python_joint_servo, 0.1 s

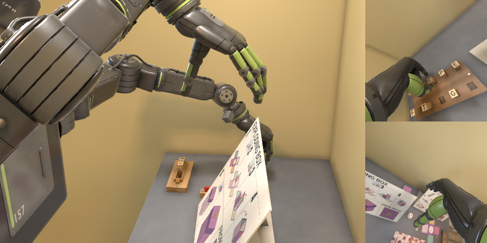R joints 133 3 -84 80 -85 97 -102, 419 81 1259, 0 0 -100, 100 0 0, 96, tips 15 -12 123, 21 106 124, 4 106 125, -13 107 122, -28 104 102. L joints 89 82 -107 67 110 -38 -22, 472 620 867, -1 1 -100, -100 -3 1, 14, tips 15 -26 124, 15 -68 126, 6 -43 74, -10 -40 66, -21 -39 59. Torso joints 397. Base. Camera 494 -648 1504, -17 91 -38, 98 18 -2
right.servo_j([2.323, 0.055, -1.464, 1.395, -1.485, 1.699, -1.788])
right.gripper.move(0.096)
right.move_thumb(0.015, -0.012, 0.123)
right.move_index(0.021, 0.106, 0.124)
right.move_middle(0.004, 0.106, 0.125)
right.move_ring(-0.013, 0.107, 0.122)
right.move_little(-0.028, 0.104, 0.102)
left.servo_j([1.555, 1.431, -1.872, 1.174, 1.912, -0.664, -0.378])
left.gripper.move(0.014)
left.move_thumb(0.015, -0.026, 0.124)
left.move_index(0.015, -0.068, 0.126)
left.move_middle(0.006, -0.043, 0.074)
left.move_ring(-0.010, -0.040, 0.066)
left.move_little(-0.021, -0.039, 0.059)
torso.move(0.397)
base.move(0.000, 0.000, 0.000)

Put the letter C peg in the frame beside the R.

left.servo_j([1.523, 1.418, -1.874, 1.154, 1.946, -0.637, -0.405])
left.gripper.move(0.007)
left.move_thumb(0.015, -0.030, 0.124)
left.move_index(0.015, -0.062, 0.126)
left.move_middle(0.006, -0.044, 0.074)
left.move_ring(-0.010, -0.041, 0.066)
left.move_little(-0.021, -0.040, 0.058)
